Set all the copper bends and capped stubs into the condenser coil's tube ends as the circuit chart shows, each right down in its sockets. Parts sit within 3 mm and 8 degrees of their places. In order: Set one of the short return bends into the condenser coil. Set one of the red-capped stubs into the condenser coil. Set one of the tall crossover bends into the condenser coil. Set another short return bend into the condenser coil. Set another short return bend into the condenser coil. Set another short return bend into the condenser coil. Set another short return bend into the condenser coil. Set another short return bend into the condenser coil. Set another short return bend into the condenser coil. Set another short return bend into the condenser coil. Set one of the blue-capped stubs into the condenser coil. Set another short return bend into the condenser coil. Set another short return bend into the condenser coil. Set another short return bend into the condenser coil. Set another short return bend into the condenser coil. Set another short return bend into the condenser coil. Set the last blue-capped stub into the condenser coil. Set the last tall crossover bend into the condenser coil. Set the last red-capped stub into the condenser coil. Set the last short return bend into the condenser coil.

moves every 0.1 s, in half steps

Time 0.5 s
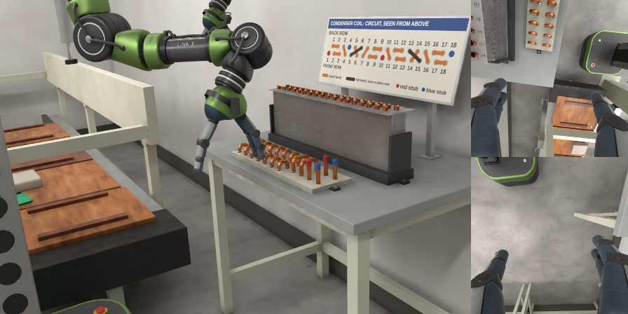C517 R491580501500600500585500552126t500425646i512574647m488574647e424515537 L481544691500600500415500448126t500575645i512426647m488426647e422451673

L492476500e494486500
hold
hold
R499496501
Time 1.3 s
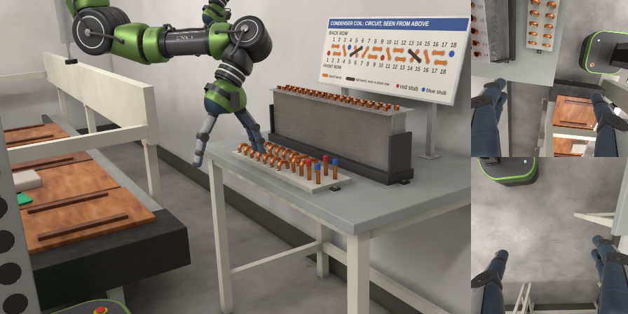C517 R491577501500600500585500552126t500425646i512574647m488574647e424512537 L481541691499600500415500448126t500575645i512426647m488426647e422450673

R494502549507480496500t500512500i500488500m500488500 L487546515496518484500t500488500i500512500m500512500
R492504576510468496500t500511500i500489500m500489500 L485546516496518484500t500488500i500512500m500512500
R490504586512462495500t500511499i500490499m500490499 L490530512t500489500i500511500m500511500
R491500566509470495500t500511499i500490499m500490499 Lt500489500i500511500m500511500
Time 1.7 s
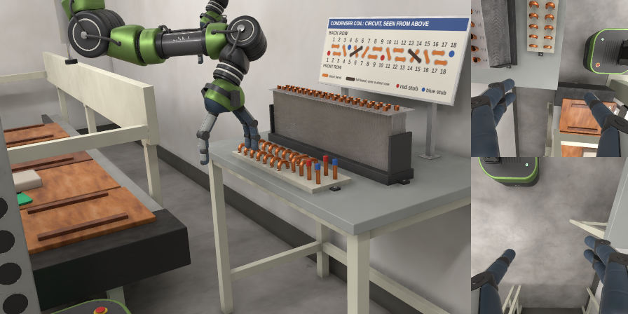C517 R491578510501600504578496563105t500438646i512560647m488560647e420514541 L480547693506600498411504455105t500562646i512440647m488440647e421450674

R493500539506482497500t500511500i500489500m500489500 Lt500489500i500511500m500511500
Rt500512500i500488500m500488500 Lt500489500i500511500m500511500
Rt500513500i500487500m500487500 Lt500489500i500511500m500511500
Rt500512500i500488500m500488500 Lt500489500i500511500m500511500
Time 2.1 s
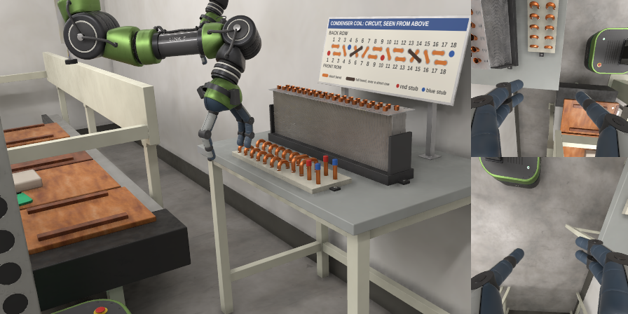C517 R490578515502600507572494569076t500453645i512546647m488546647e417515542 L481548694507600498411505455078t500548646i512453647m488453647e421451674

Rt500512500i500488500m500488500 Lt500489500i500511500m500511500
Rt500512500i500488500m500488500 Lt500489500i500512500m500512500
Rt500512500i500488500m500488500 Lt500488500i500512500m500512500
Rt500512500i500488500m500488500 Lt500488500i500512500m500512500
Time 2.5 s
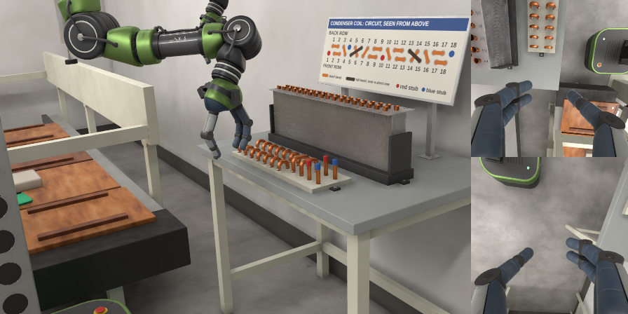C517 R490578515502600507572494569047t500468646i512532647m488532647e417515542 L481548694507600498411505455050t500534646i512467647m488467647e421451674

R496496501t500512500i500488500m500488500 Lt500487500i500513500m500513500
Rt500505500i500495500m500495500 L493496498t500488500i500513500m500513500
R496496501t500509497i500493498m500493498 Lt500490497i500508498m500508498
Rt500503500i500497500m500497500 Lt500496499i500503499m500503499
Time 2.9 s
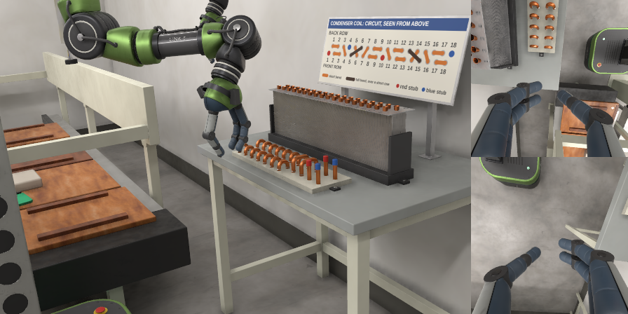C517 R490578515502600507572494569026t500479645i512522646m488522646e417515542 L481548693507600498411505455021t500519645i512481647m488481647e421450674

Rt500503500i500496500m500496500 Lt500492497i500507498m500507498
Rt500501500i500499500m500499500 Lt500483493i500514495m500514495
Rt500515494i500488496m500488496 Lt500499500i500501500m500501500
Rt500500501i500498501m500498501 Lt500507503i500495502m500495502
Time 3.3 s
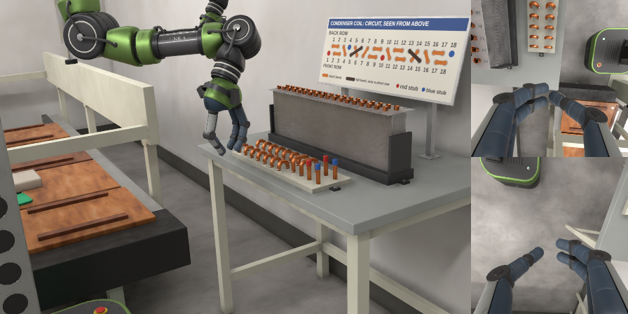C517 R490578515502600507572494569014t500485643i512516645m488516645e417515542 L481548694507600498411505455000t500508641i512490643m488490643e421450674

Rt500506498i500495499m500495499 L494498500
Rt500493503i500504502m500504502 L494502500499500499500
L494508503497502497500t500502501
L494516503496506493500
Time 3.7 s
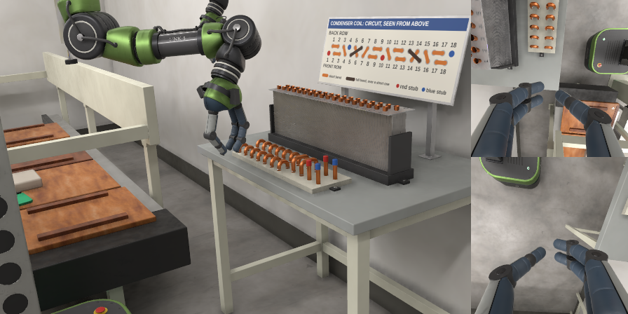C517 R490578515502600507572494569014t500484645i512515646m488515646e417515542 L481548694507600497411505455017t500518645i512483646m488483646e420452674

L494526505495510488500
L496534507495514486500
L493544507493516484500e467572500
L491550508492520480500e458592498
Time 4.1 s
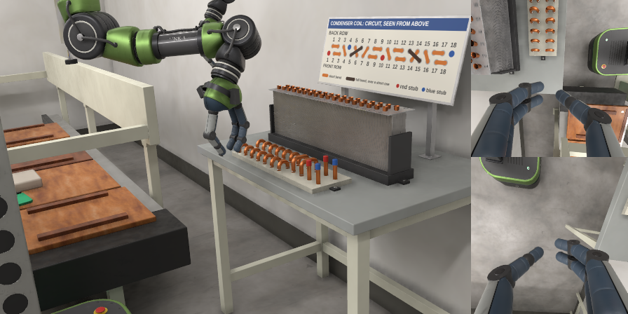C517 R490578515502600507572494569018t500482645i512517647m488517647e417515542 L481553695513599494409509461018t500518645i512483646m488483646e418458675

L487556507492524477500e451598497
L480560505492526474500
L473562503491530473500
L465562500491532470500
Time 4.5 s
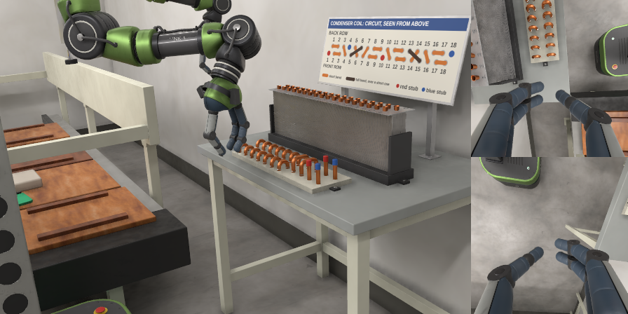C517 R490578515502600507572494569018t500482645i512517647m488517647e417515542 L480563695524596487406519472018t500518646i512483646m488483646e409474674

L455560496493536469500
L445558491494538467500
L433554486497542467500
L421546480497544467500
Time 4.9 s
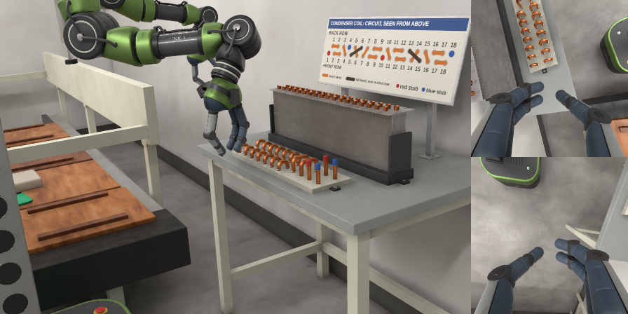C517 R490578515502600507572494569018t500482645i512517647m488517647e417515542 L473572694536591477407534490018t500518646i512483646m488483646e395491671

L409538473497546467500
L399530468500546467500
R497498500 L390520461501546469500
L381512458505546470500
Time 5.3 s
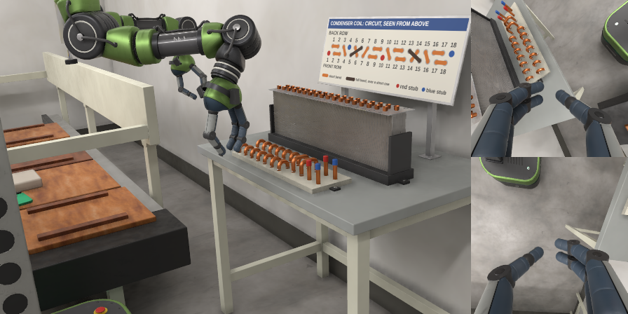C517 R490578515502600507572494569018t500482645i512517647m488517647e417515542 L459577690543583466414550512018t500518646i512483646m488483646e376506664

L371504456508548473500
L361498460513548479500
L351494469520548487500
L344490479526548495500
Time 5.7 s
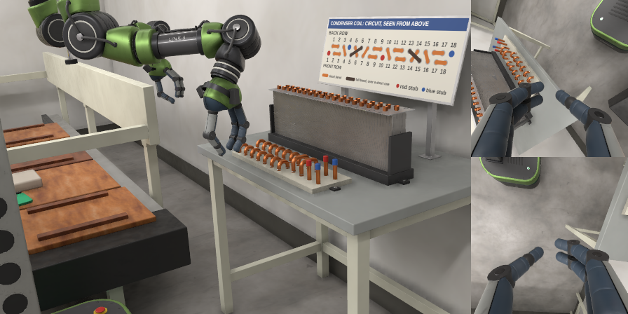C517 R490578515502600507572494569018t500482645i512517647m488517647e417515542 L439578684544580460427558536018t500518646i512483646m488483646e355515653

L339484486530546502500
L341478487530542505500
L346472487528538509500
L358468485526536511500
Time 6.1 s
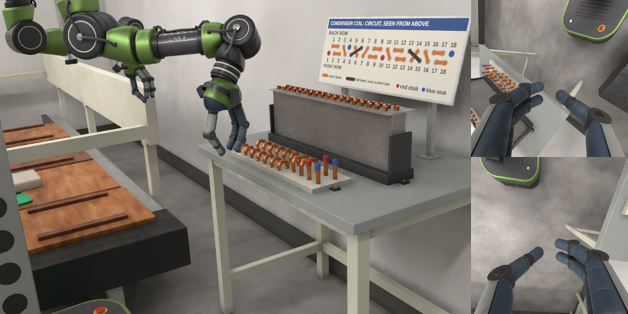C517 R490578515502600507572494569018t500482645i512517647m488517647e417515542 L414575682534587463438550560018t500518646i512483646m488483646e336518641

L370464487524532514500
L383464489521528513500
L397464489517522512500
L414466490514518512500
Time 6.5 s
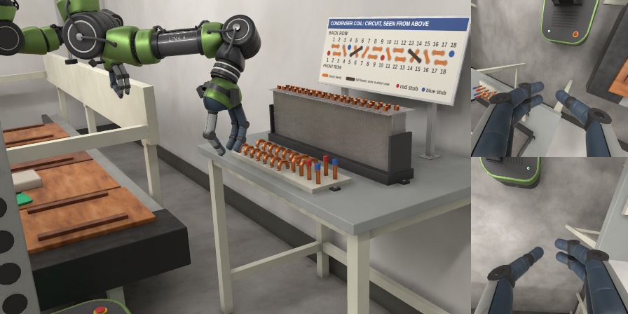C517 R490578515502600507572494569018t500482645i512517647m488517647e417515542 L395569681523592470446538575018t500518646i512483646m488483646e324516631

L431470490511516509500
L448478494508512509500
L466486496
L479492498503504503500
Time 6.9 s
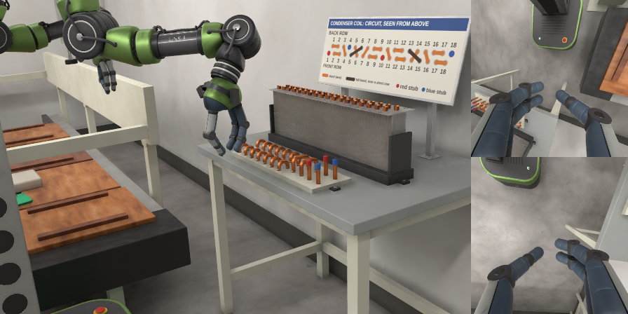C517 R490578515502600507572494569018t500482645i512517647m488517647e417515542 L386566680517595473450532581018t500518646i512483646m488483646e319515626

hold
hold
hold
hold
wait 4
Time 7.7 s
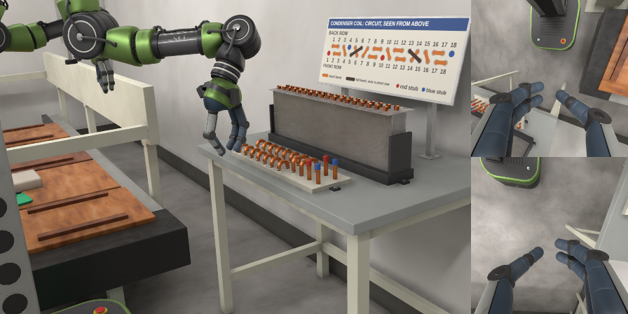C517 R490578515502600507572494569018t500482645i512517647m488517647e417515542 L385565680516595473450531581018t500518646i512483646m488483646e318514625

R492500527503488497500
R485500552507474496500
R477500578510462496500 L494498500
R471496590513454496500
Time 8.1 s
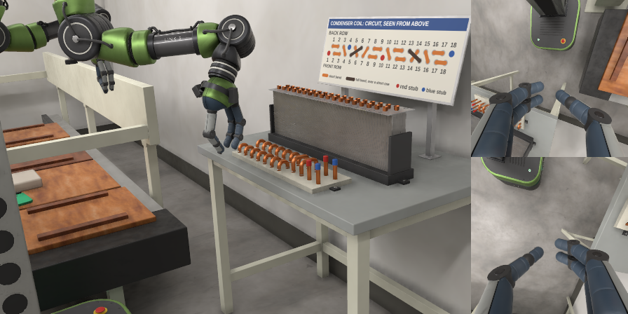C517 R488578523502599510563491577018t500482645i512517647m488517647e414516544 L385565680516595474450531581018t500518646i512483646m488483646e318514625

R465496595513452496500
R460494595513450496500 L497500500
R457492592513448496500
R454490589513448496500
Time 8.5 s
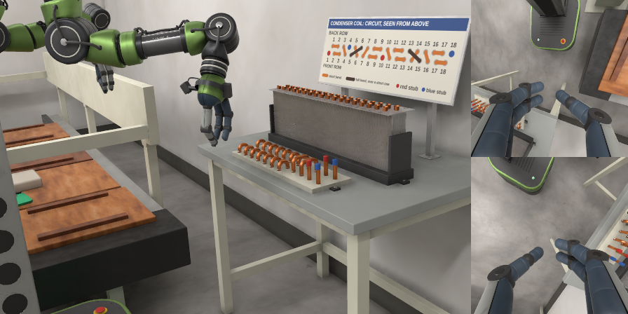C517 R483577538500599517540484590018t500482645i512517647m488517647e405517547 L384565680516595473450531581018t500518646i512483646m488483646e318514625

R450488585513448496500
R446486580513448496500
R442484576513448496500
R438482571510448496500
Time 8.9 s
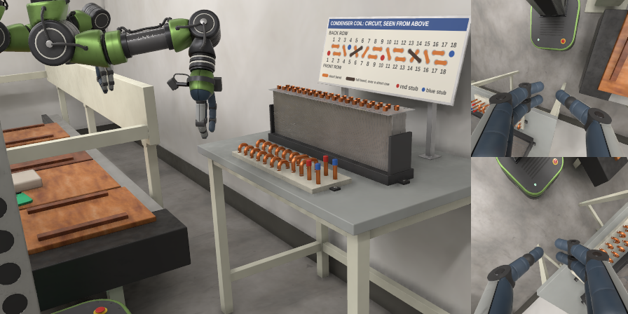C517 R476575549497598522516479596018t500482645i512517647m488517647e395518547 L384565680516595473450531581018t500518646i512483646m488483646e318514625

R435480568510448496500
R434478564510448496500
R434476558510448496500
R433474554509448497500
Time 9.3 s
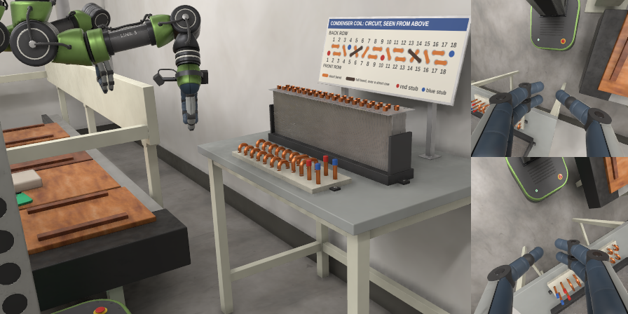C517 R465572561492596525485474595018t500482645i512517647m488517647e384517545 L384565680516595473450531581018t500518646i512483646m488483646e318514625

R430472548509448497500
R430470546509448497500
R431470540509450497500
R435472533507454496500
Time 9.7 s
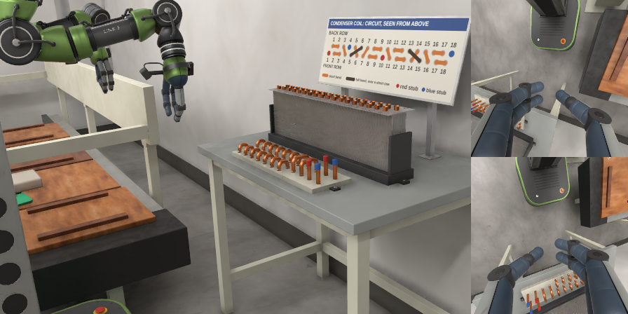C517 R455567568486596526460471587018t500482645i512517647m488517647e375515540 L384565680516595473450531581018t500518646i512483646m488483646e318514625

R453478522506468497500
hold
hold
hold
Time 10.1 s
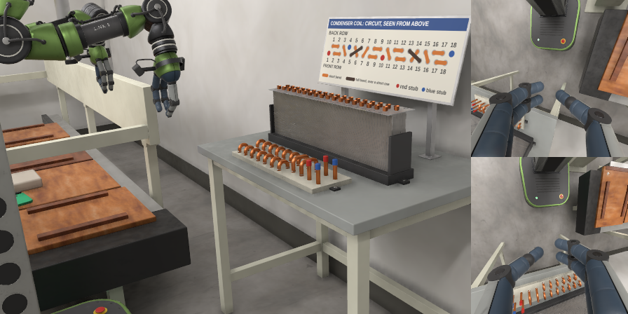C517 R450565571485595526450470581018t500482645i512517647m488517647e371514537 L384565680516595473450531581018t500518646i512483646m488483646e318514625

hold
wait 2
R499500499
R499502499
hold
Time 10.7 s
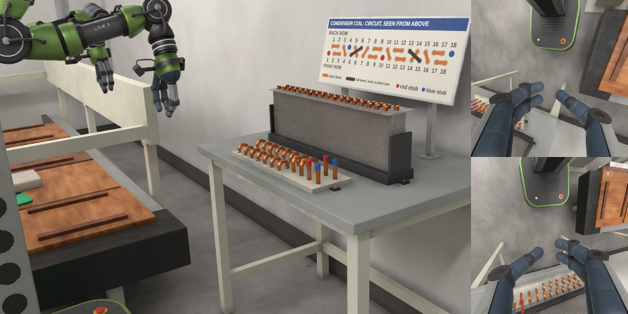C517 R450565571484595526450469581018t500482645i512517647m488517647e371514537 L384565680516595473450531581018t500518646i512483646m488483646e318514625

hold
hold
hold
B504498500
B511495499
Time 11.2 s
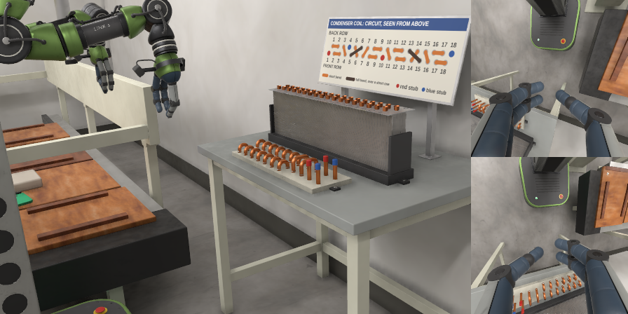C517 R450565571484595526450469581018t500482645i512517647m488517647e371514537 L384565680516595473450531581018t500518646i512483646m488483646e318514625

B520491498
B528487497
B537484497
B544480496
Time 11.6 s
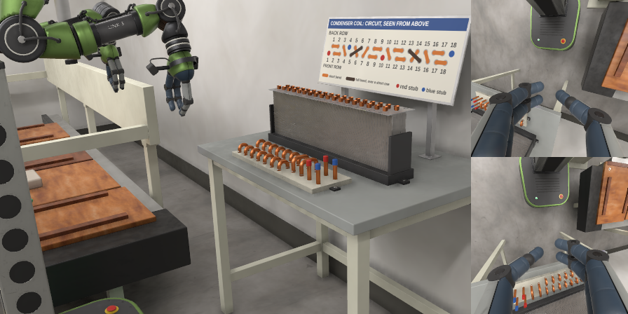C517 R461565571485595527451470582018t500482645i512517647m488517647e383514538 L396565681516595473451531581018t500518646i512483646m488483646e330514627

B550478496
B555475495
B559473495
B563471494
